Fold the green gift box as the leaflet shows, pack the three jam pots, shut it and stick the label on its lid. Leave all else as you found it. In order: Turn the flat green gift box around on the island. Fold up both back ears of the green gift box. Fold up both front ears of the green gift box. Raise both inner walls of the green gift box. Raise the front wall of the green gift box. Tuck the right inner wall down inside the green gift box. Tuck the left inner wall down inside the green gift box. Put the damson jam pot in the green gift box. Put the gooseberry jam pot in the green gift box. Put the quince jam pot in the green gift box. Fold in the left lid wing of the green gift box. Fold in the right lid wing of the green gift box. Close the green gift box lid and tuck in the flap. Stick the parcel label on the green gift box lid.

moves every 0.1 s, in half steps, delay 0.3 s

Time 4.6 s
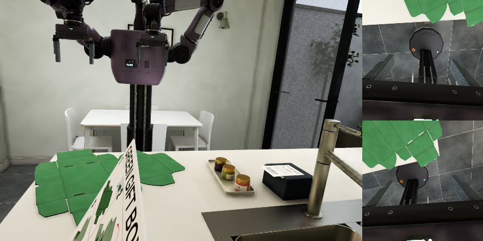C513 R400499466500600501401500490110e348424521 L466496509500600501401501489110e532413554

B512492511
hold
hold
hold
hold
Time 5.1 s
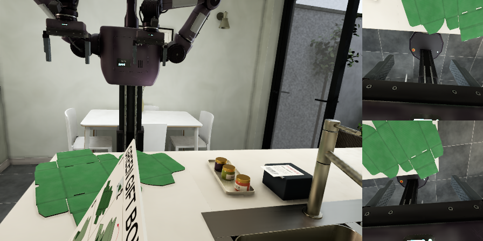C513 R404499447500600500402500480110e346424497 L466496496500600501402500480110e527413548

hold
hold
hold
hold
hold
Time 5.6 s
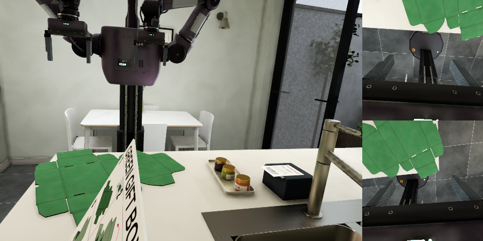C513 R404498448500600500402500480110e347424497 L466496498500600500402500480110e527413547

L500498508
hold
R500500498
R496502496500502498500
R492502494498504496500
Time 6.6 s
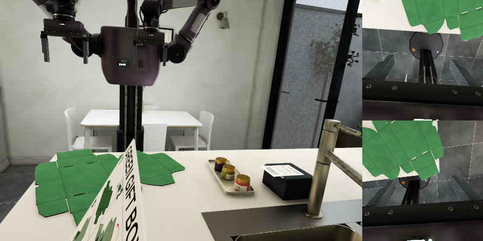C513 R402499446503600499402502482110e344425497 L466496497500600500402500480110e527413547

R475508483495512486500e463522514
R473510484495514484500e459526516
R471512486495514482500e457530519 L500500502
R471514486495514480500e455536519
R475518487497514478500e455542521
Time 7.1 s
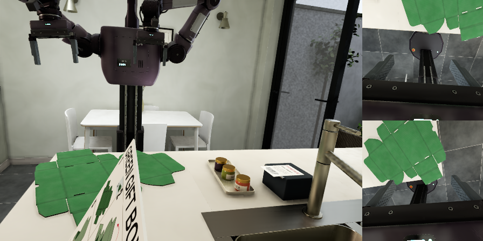C513 R396501442513599496401513491110e335429501 L466496497500600500402500480110e527413547

R479520487497516476500e453548523
R483522487497516474500e453554523
R489526487494516472500e455560525
R495530490496516470500e459566524
R504530492498516466500e461572524
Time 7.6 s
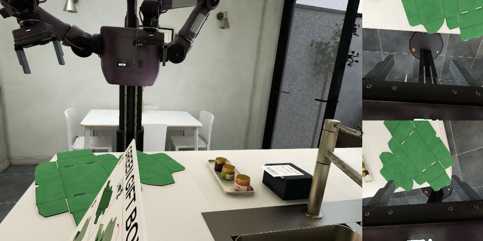C513 R389506437532594489405532504110e322440507 L466496497500600500402500480110e527413547

R512530491498516464500e467578522
R522530493498516464500e473584520
R532528496498514464500e477588519
R536528496498512462500
R536534496496506466500e497594512
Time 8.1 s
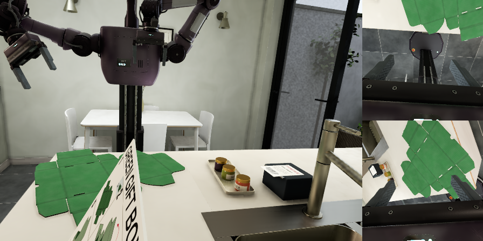C513 R388514433556580480421559516110e311460514 L465496497500600500402500480110e527413547

R534542498493496476500e504584502
R536542500487488485500e511572489
R544546505487482489500e517566483
R557548511485478491500e522564473
R571544514484474493500e530560462
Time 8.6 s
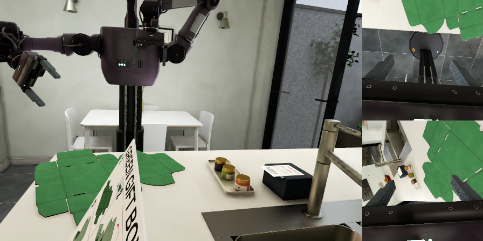C513 R396523431575560473443580520110e308485517 L466496497500600500402500480110e527413547

R583540521484470495500e535554454
R594536527482466497500e541546448
R602534532480464497500e547540441
R606530538478460499500e551530439
R605528546476458501500e554522435
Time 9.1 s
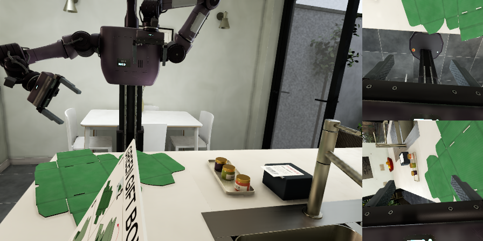C513 R414536433586548485450587494110e315502510 L466496497500600500402500480110e527413547

R601526552474456501500e554510435
R595528557472456504500e558500433
R585528555470454508500e560490434
R575530556469454510500e564482434
R563534552467454510500e563474438
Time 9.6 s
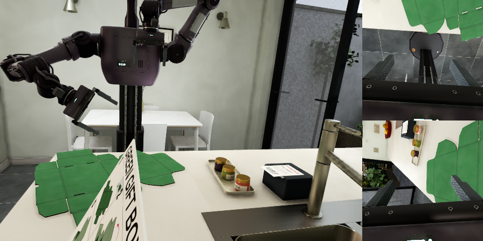C513 R442545444588547509461582458110e328509493 L466496497500600500402500480110e527413547

R549538549467454512500e561466444
R532540542467454514500e561458448
R518540533467456516500e561454452
R505542524467458518500e558450459
R495542512467458520500e558446465
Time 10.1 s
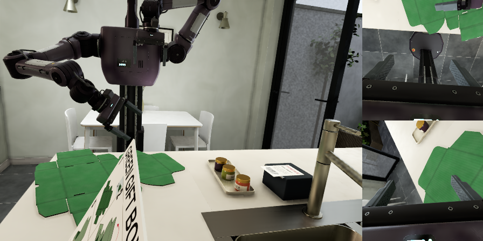C513 R461554458575560529482561423110e345503476 L466496497500600500402500480110e527413547

R484538499467460520500e554444471
R475534489467462520500e553444475
R467530480469466520500e547446479
R462524472471468520500e543446485
R458520464473470522500e545448489
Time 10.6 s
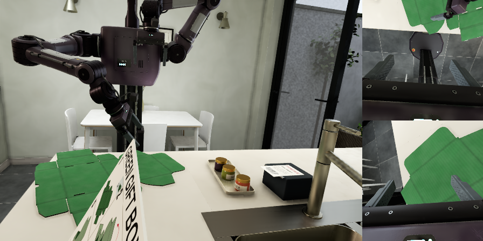C513 R462566462550580533510532406110e360489466 L466496497500600500402500480110e527413547

R456514460475474521500e542448494
R455508456477476519500e538452498
R457502456477478519500e534460500
R460496458479480517500e526466500
R462494460483484515500e526468502
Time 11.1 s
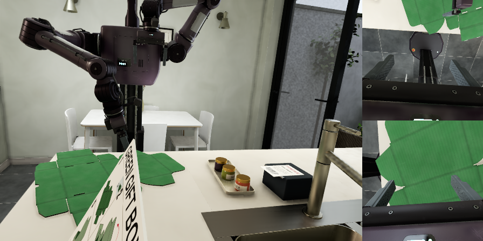C513 R453572455527594522532513406110e371474463 L466496497500600500402500480110e527412547

R466492464487486515500e522472503
R470492470489488513500e518478503
R476490473489492511500e516480503
R481492481492494508500e514484503
R487494489494496504500e508492502
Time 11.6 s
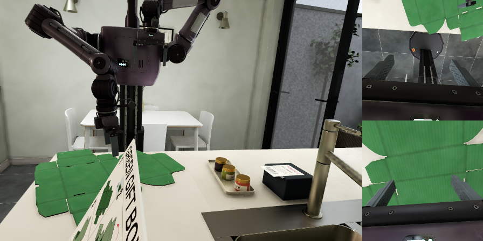C513 R441572441506600507550503413110e377465463 L466496497500600500402500480110e527413547

R494496494496498502500e506494502
Re506500500
R498498502
hold
hold
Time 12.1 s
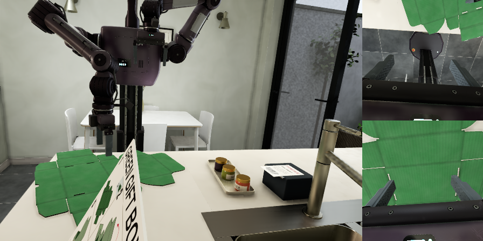C513 R437571436500600500554500416110e379460464 L466496497500600500402500480110e527413547

hold
hold
R498498504
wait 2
R500530502e504534494
R500564502e507562490
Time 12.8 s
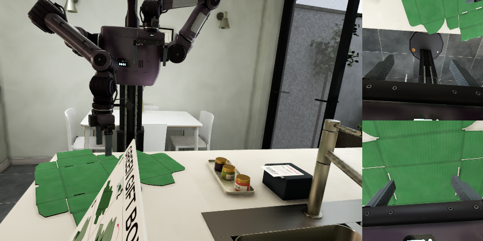C513 R436571436500600500554500416110e379460464 L466496497500600500402500480110e527413547

R498578504e514564491
R500572502e520548495
R500558502
R500542502
R500528502
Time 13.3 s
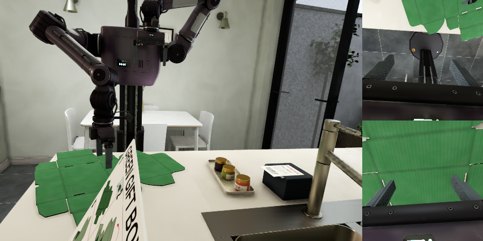C513 R437584436500600500554500416110e380470463 L466496497500600500402500480110e527413547

R500518504
R500508502
hold
hold
hold
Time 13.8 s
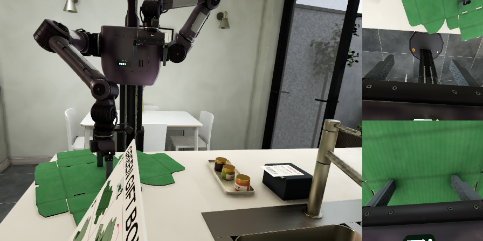C513 R437593436500600500554500416110e384477462 L466496497500600500402500480110e527412547

L515514485500478500460e510518473
L530530472500454500460e527536448
R502504502500508500500 L538538466500428500460e531540444
R506504500500516500500 L538538466500408500500
R510504499500524500500 L536536466500400500460
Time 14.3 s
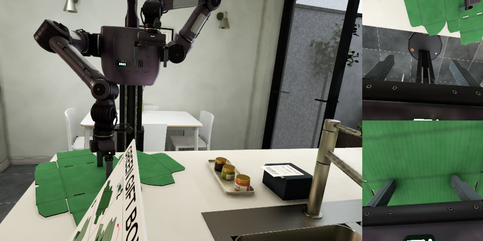C513 R437593436500600500554500416110e384477462 L468499495500600500405500468110e528414545

R512504499500530500500 L534536466500398498470
R512504499500534500500 L534536468500398498500e512524473
R514504497500536500500 L534536466498398500500e513524479
R514504497500536500500 L536536466498398500500e511520481
R516504497500536500500 L536536466500398500500e509520479
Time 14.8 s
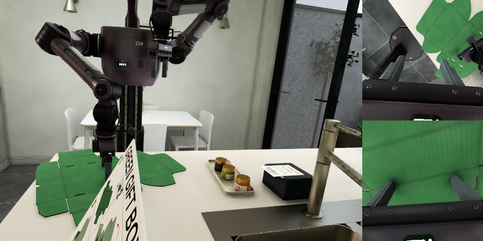C513 R439593436500600500537500407110e385479462 L478509485500600501464501407070e535423533

R516504497500534498500 L536536466500400500500e511526477
R514504497500534498500 L534536466498400498500e513530475
R514504497500536500500 L534536466498398498500e511530475
R514504497500536500500 L534536466500398500500e511530477
R514504499500536500500 L536536466500398500500e509532477
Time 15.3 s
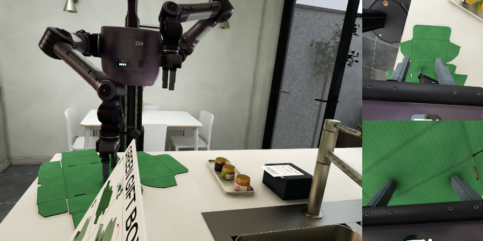C513 R443593434500600500506500400110e387483463 L489519475499600501556501417050e539429528

R514504497500534500500 L536536464500398500500e509532477
R514504497500534498500 L534536464500398500500
R514504497500536500500 L534536466500398498500
R512504497500536500500 L534536466498398498500
R512504497500536500500 L534534466498398498500e503530480
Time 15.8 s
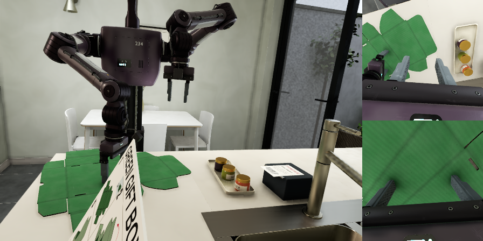C513 R448593433500600500474500404110e390486463 L499530465499600500600501500050e542438523

R512504497500536500500 L534536466500400500500e501530478
R514504497500534500500 L534536466500400500500e501532478
R514504497500534500500 L534536466500398500500e499532478
R512504497500536500500 L534536466500398498500
R512504497500536498500 L532538468500398498500
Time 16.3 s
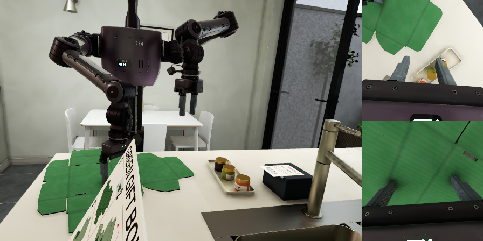C513 R451593432500600500444500417110e394490464 L509540455500600500557500582050e544447517

R512504497500536498500 L530540468498398500500
R512504499500536500500 L528542470498398500500
R512504501500536500500 L525544475500398500500e488542473
R512504499500534500500 L521548477500400500500e487538475
R512504497500534500500 L517552477500398498500
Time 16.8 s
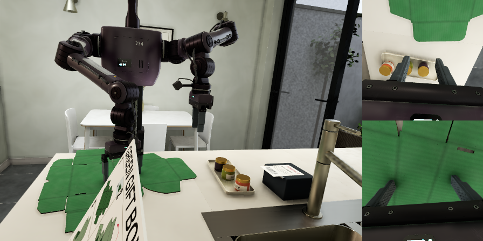C513 R456593430500600500421500439110e397492466 L518551446500600500464500593050e545457512

R512504497500536500500 L511556483500398498500
R512504497500536500500 L505558490500402500500
R510504499500528500500 L502558492498420500500
R504504500500522500500 L500554494498442500500
R500504502 L500532498500470500500
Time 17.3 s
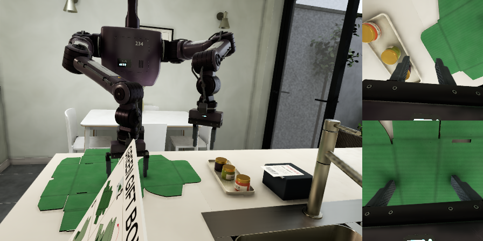C513 R460593429500600500406500467110e402495468 L523566440500600501403500524050e543469507

L498510500500490500500
hold
hold
hold
hold
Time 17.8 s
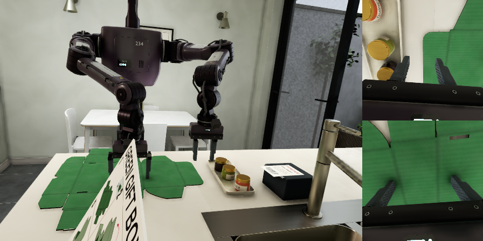C513 R461593429500600500402500479110e405496469 L524575439500600501401500487050e541478505

L496496502
hold
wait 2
R496492502e506492502 L470504534500502500460e508496508
R494482502498502500460e498486496 L442512565500504500460e521498519
R490482499496502496460e481490491 L431512580500504500460e521504521
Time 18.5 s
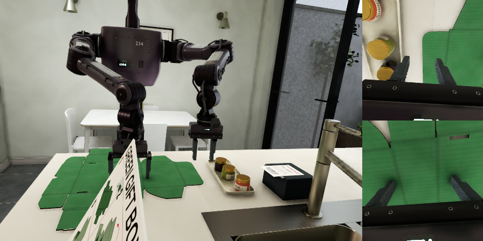C513 R461593429500600500402500479110e405496469 L524575439500600500401500488050e541478505

R486490497494500492460 L429512580500504500500
R482496493494500492500 L428514578500504500460
R481496491492500492460 L428514576500504500471
R483496491492500492460 L432514576
R485496491492500492460 L432514576500504500500e494512494
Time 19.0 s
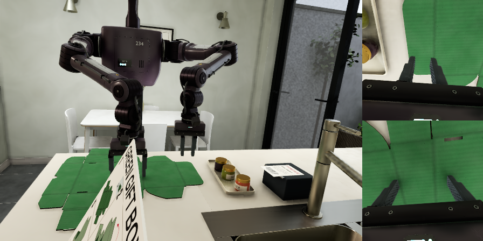C513 R460590428503600497402502479087e400494467 L509578456500600500400500491022e547478511

R486496493492500492460 L432516578e489512489
R486498495494500492460 L430514576500504500500e487514485
R490504497496502494463 L430514576e479520479
R494508500 L434516572500504500500
R498514502 L451526555
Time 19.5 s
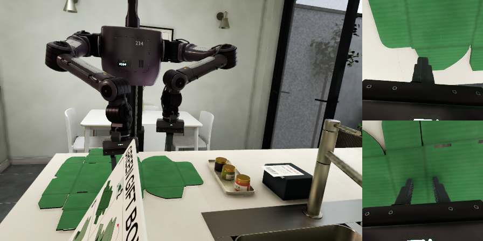C513 R456590425510599489402507479030e389494465 L490583476500600500400500494000e547481511

R500512502 L470532532
R500506502 L487534513
L498530502
L500518500
hold
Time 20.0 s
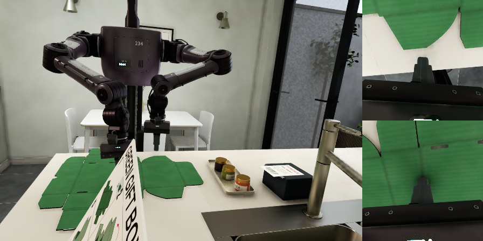C513 R455592424511599488402509480000e386495465 L477588490501600500400501496000e542488506

hold
hold
L502502494
L505506488
R500504502 L513504485
L525502483500498500500
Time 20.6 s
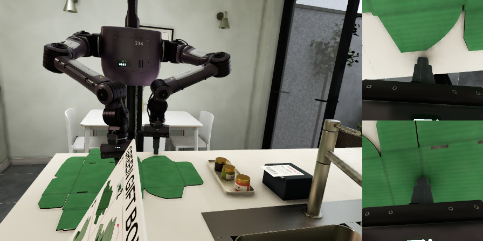C513 R455592424511599488402509480000e386495465 L477593490500600500400500496000e541490506

L541500476500494500500
R498504502 L556500467500492500500e521484519
L558500463500490500500
R496504504 L558500463498490498500
L552500463498492500500
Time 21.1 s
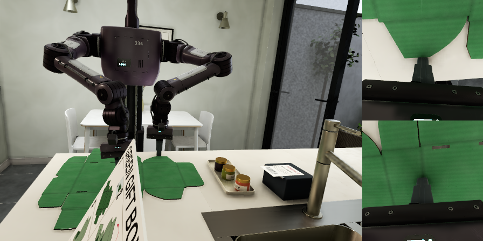C513 R455592424512599488402509480000e387495465 L482593486500600500400500495000e543490509

L548500459498492500500
L547500455500492498500
L545500453500492498500
L543500449498490498500
L539500448498490498500e491494488
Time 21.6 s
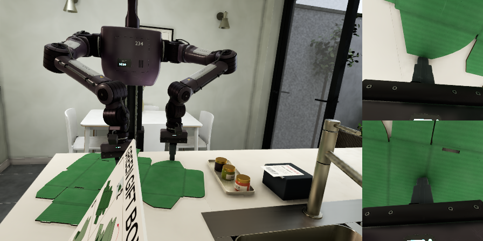C513 R455592424511599488402509480000e386495465 L497593476499600500401499487000e549487514

L537500446498492498500e485494481
L533500446500492500500
L529500442500492500500
L527500440500492500500
L523500441498492498500
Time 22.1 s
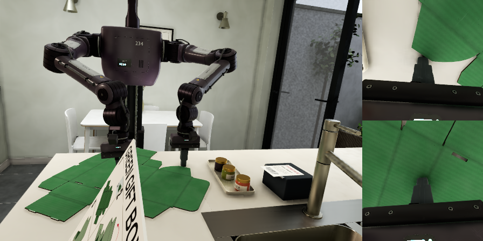C513 R455592424511599488402509480000e386495465 L508593464500600500402500479000e547485512

L519500441498492498500
L514500437500492500500
L510500433498492500500
L506498436492492496500e454504467
L506498430484492493500
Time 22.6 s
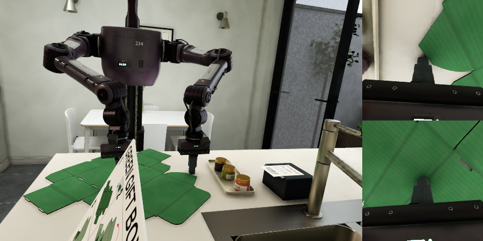C513 R455592424511599488402509480000e386495465 L516593447500600500404500471000e541487506

L500498432480492493500
L496496434475494491500
L494498432473496490500
L490498436475498491500
L486496435475500491500
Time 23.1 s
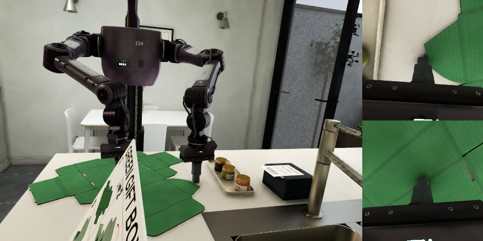C513 R455592424511599488402508480000e386495465 L518593429504600492407500464000e532488499

L482498439477502491500
L478498439477508491500
L476496439478514493500e467510486
L481498455484514495500e473506492
L484498467488512497500e478512493
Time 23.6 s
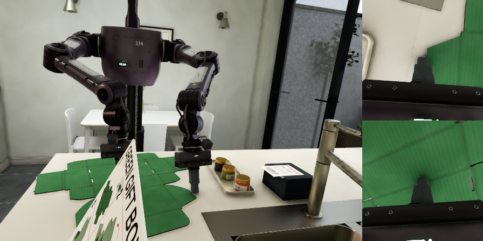C513 R455592424511599488402508480000e386495465 L516593411512595471407501463000e525491495

L491500486492506498500e488508497
L496498500
hold
hold
hold
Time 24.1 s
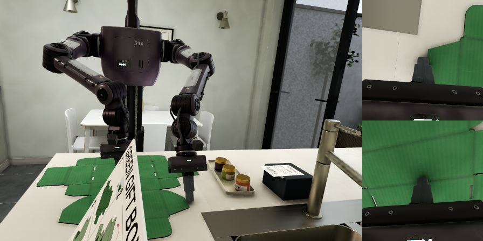C513 R455592424511599488402509480000e386495465 L512592399513589457404500472000e521493493

hold
L500498506
hold
hold
hold
R504504506
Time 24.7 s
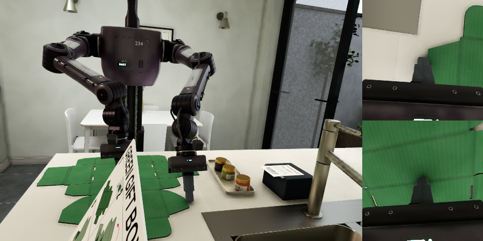C513 R455592424511599488402509480000e386495465 L512592400513589456404500472000e521492493

R510504507
R516504507
R518502507 L498496504
R514490505 L500480504
R504478504500498498540 L500462508502502502540
R471474492502498500540 L496466526510504503540
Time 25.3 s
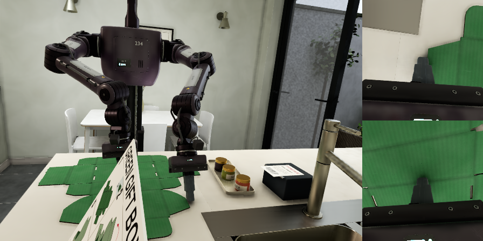C513 R456592425510599488402508480000e388496465 L513592400513589456404500472000e521492494

R445482485506496500540 L483484549518508507540
R433490482508494502540e474488496 L475494558523510509540
R433492480506494502534e476484495 L473496556525510509537
R435492478506496502500 L477496555525508509500
R437492480508496502500 L479494555525508511500
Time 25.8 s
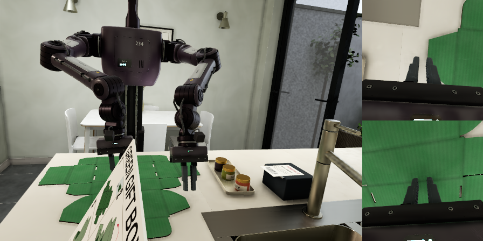C513 R451588423511599491403509478023e384494464 L511587406508593464403499476020e526487495

R437490480508494502500 L477494557525510511500e492490496
R435490480506494502500 L477494559523510509500
R435490482506496502500 L477494557523508509500
R439490483506496502500 L479494553523508509500
R461494490504496502500 L486496535514506505500
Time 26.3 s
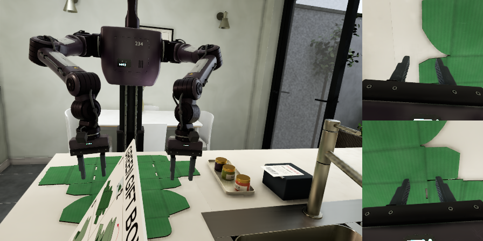C513 R434586416510600499404509473050e376490463 L505586421497599486401494484050e528484496

hold
hold
hold
hold
hold
